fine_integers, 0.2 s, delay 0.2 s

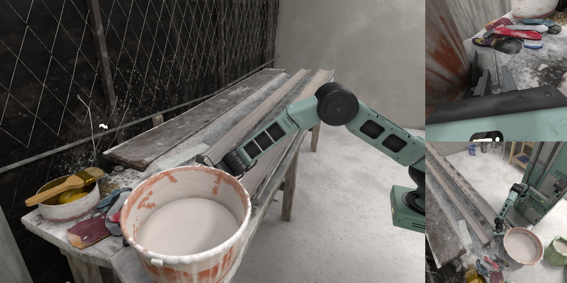R 907 214 27, 55 71 -44, 79 -61 0, 26. Camera 484 782 562, 42 -80 -42, -89 -46 -3
90722,21438,2750,-20880,-10305,-13053,2558

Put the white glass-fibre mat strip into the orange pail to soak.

89991,19751,4938,-20914,-10405,-13114,2679
